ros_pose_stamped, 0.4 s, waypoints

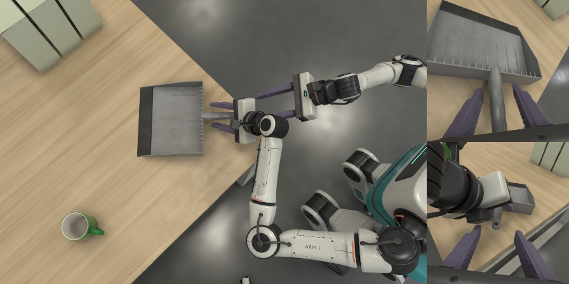R 541 157 106, 56 61 -57, 73 -68 -1, 64. L 636 255 41, 69 17 -71, 66 -55 51, 56. Camera 366 522 1148, 18 -17 -97, -70 -72 0
right_pose: {position: {x: 0.5409, y: 0.1571, z: 0.1061}, orientation: {x: -0.812, y: -0.352, z: -0.426, w: 0.190}}
right_gripper: {position: 0.0637}
left_pose: {position: {x: 0.6359, y: 0.2551, z: 0.0406}, orientation: {x: 0.800, y: 0.461, z: 0.369, w: 0.104}}
left_gripper: {position: 0.0563}

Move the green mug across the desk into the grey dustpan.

right_pose: {position: {x: 0.5348, y: 0.1496, z: 0.1084}, orientation: {x: -0.813, y: -0.348, z: -0.427, w: 0.188}}
left_pose: {position: {x: 0.6148, y: 0.2858, z: 0.0925}, orientation: {x: 0.800, y: 0.451, z: 0.385, w: 0.087}}
left_gripper: {position: 0.0673}
